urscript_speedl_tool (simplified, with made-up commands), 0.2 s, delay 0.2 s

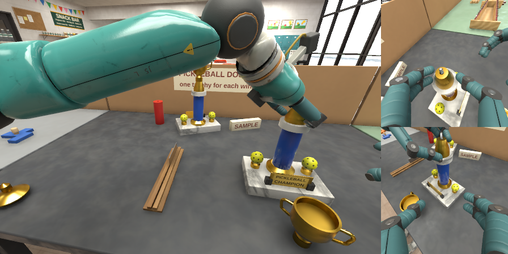R 298 150 186, -44 65 62, 82 0 58, 73, tips 0 -46 145, 12 45 147, -12 44 146. L 217 114 294, 73 60 33, 28 18 -94, 42, tips 0 30 145, 12 -27 146, -12 -30 147. Base. Head 9 26. Camera 1050, 0 44 90, 100 0 0

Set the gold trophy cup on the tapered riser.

right: speedl(in_tool([0.001, -0.007, 0.002, -0.01, -0.06, -0.01]), a=5)
right: rq_move(106)
right: set_thumb([0.000, 0.000, 0.000])
right: set_index([0.000, 0.000, 0.000])
right: set_middle([0.000, 0.000, 0.000])
left: speedl(in_tool([0.003, 0.000, -0.016, 0.00, 0.00, 0.00]), a=5)
left: rq_move(163)
left: set_thumb([0.000, 0.000, 0.000])
left: set_index([0.000, 0.000, 0.000])
left: set_middle([0.000, 0.000, 0.000])
set_base([0.000, 0.000, 0.00])
set_head([0.00, 0.00])
